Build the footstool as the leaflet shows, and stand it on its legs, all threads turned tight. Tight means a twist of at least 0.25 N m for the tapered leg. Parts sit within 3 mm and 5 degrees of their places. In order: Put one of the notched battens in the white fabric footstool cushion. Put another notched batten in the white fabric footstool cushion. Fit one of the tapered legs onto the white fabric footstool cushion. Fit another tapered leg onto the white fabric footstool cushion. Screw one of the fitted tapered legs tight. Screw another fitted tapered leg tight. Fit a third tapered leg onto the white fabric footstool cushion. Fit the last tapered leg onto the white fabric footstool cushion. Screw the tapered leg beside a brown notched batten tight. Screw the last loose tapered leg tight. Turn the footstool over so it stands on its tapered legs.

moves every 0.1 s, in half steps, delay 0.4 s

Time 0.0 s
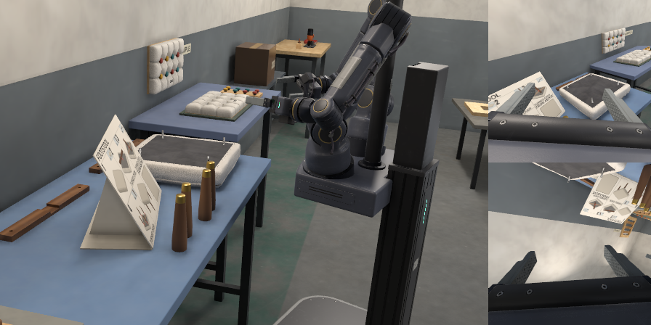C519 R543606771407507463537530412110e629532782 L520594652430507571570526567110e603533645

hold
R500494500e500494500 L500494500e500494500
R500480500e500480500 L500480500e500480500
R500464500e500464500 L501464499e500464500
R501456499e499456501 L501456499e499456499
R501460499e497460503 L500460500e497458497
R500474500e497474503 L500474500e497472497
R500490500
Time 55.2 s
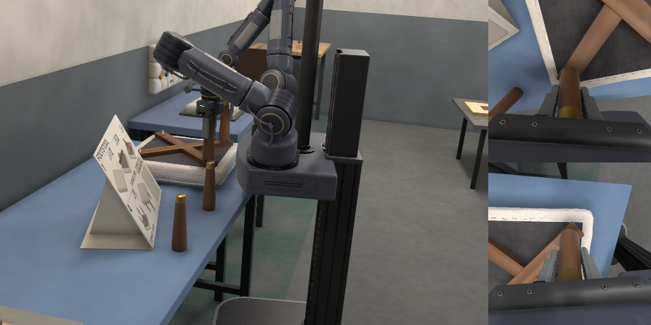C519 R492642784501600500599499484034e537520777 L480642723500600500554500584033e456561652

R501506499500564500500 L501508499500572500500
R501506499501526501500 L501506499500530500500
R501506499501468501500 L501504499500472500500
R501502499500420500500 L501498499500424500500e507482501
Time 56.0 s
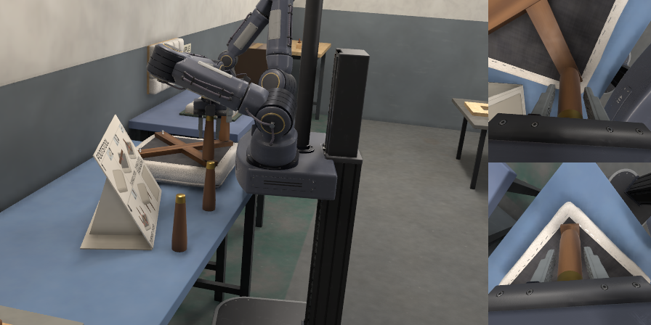C519 R491644784500600500566500424046e536520778 L480643723500600500599500516045e452569651

R501498499500392500500 L501500499499396501500e514472506
R501498499500390500500 L503500497499394501500
R501498499500390500500 L501500499501394501500e516474504
R501498499501390501500 L501498499501394501500
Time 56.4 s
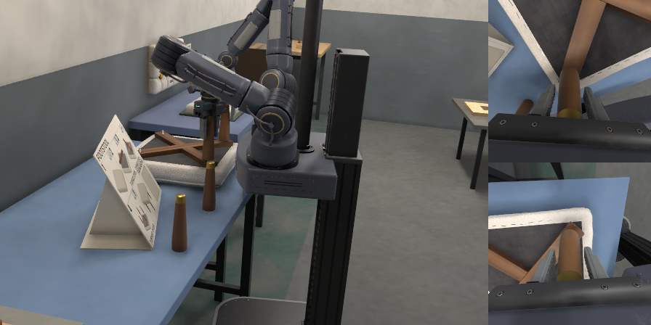C519 R492643784500600500600500491046e536520778 L480643723500600500561500579045e454564652

R501500499501392501500 L500498497500396500500
R501500499500390500500 L501498499500394500500e518472507
R501500499501388499500 L503500497500392500500
R501498499501392499500 L503500497500396500500
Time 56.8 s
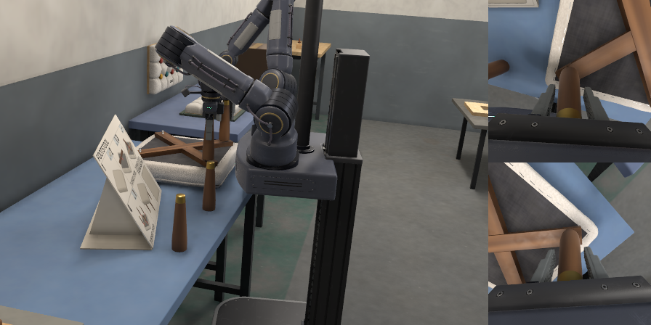C519 R491643784500600500577500563046e536520778 L480643723500600500491500600045e458558653

R503498497500392500500 L501498499500394500500
R503498497500390500500 L501498499500394500500e521472510
R501498499501390501500 L501500499500394500500
R501500499501390501500 L503500497500394500500
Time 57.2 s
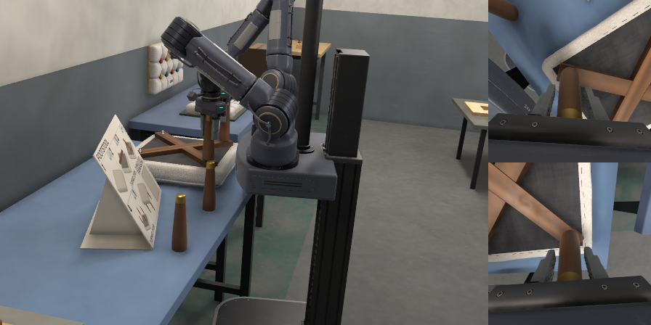C519 R491643784500600500501500600046e536521778 L480643723500600500420500560045e463550655

R501500499500390500500 L503500497500394500500e527474510
R503498497501388499500 L501498499500394500500
R501498499501390499500 L501498499500394500500
R501498499500390500500 L501498499501394501500
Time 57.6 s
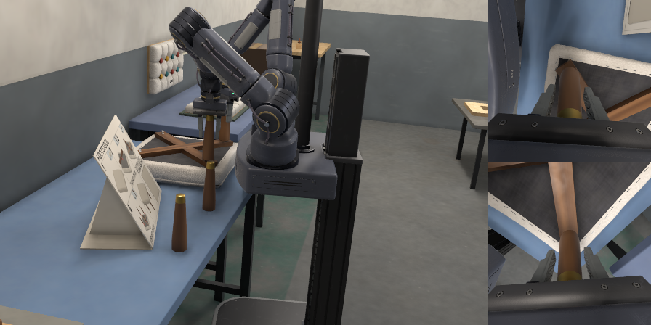C519 R491643784500600500438500579046e536520778 L480643723500600500400500498045e467545657

R501500499500390500500 L503500497500394500500e528476514
R503498497501392501500 L503498497500396500500
R503498497501390501500 L501498499500394500500
R501498499500390500500 L501498499500394500500e531480517
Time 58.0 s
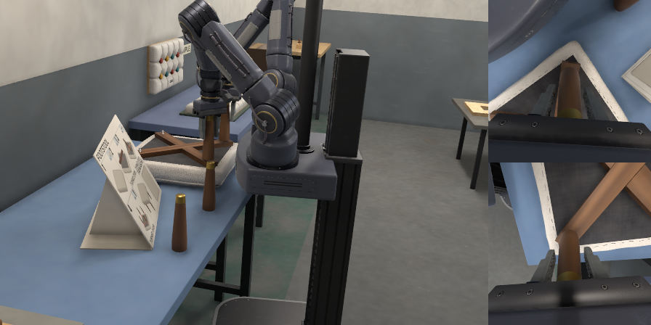C519 R491643784501600500401501512046e536521778 L480643723501600500428500430045e473539659

R501500499500390500500 L501500499500394500500
R501500499500398500473 L500500497500402500473
R503498497500430500500 L503498497499432501500
R503498497500468500500 L503498497499468501500
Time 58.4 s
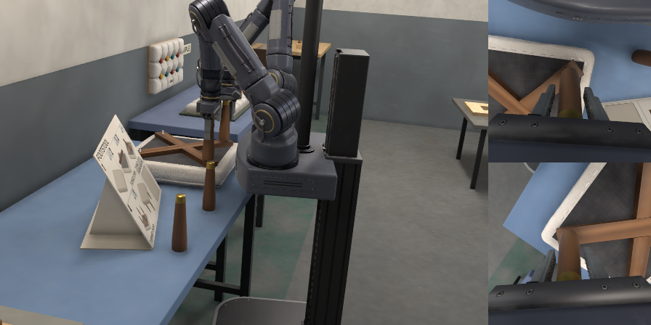C519 R492643784500600500421500439046e536520778 L480643723500600500496500400045e479534663

R501498499501490501500
hold
hold
hold
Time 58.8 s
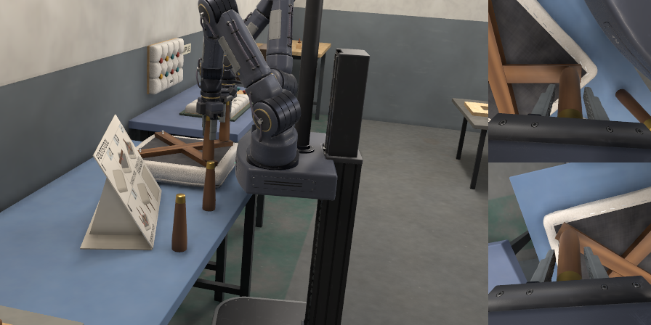C519 R492643784500600500470500405039e536521778 L480643723500600500552500414035e486531667

hold
R501498499500542500500 L501500499500542500500
R501498499500586500500 L501500499501584499500
R501498499500610500500 L501500499501606499500
R501498499500610500500 L501500499500606500500
R501498499500610500500 L501500499501604501500e463524480
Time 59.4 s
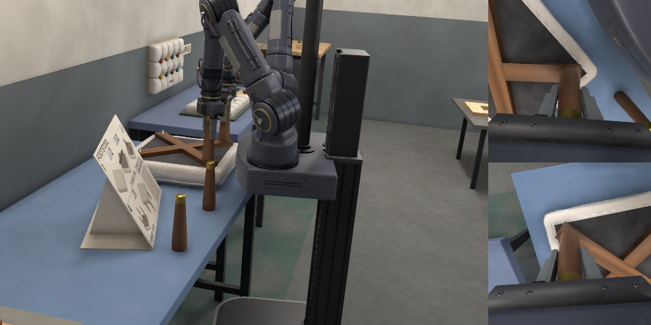C519 R492643784500600500471500404034e536521778 L480643723500600500552500415034e486531667

R501498499500610500500 L501500499501604499500
R500498497500610500500 L501500499501606499500
R501498499499608501500 L501500499501606499500
R501498499499610501500 L501500499501606499500
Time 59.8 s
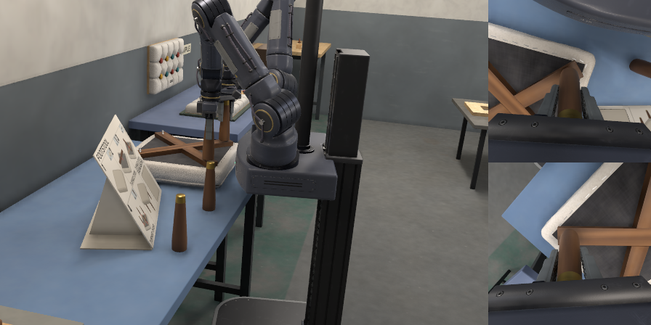C519 R492643784500600500418500443034e536521778 L480643723500600500490500401034e481534664

R501498499500608500500 L501500499501604499500
R501498499500610500500 L503500500501606499500e468532484
R501498499500610500500 L503500500501606499500
R500498497500610500500 L503500500501606499500
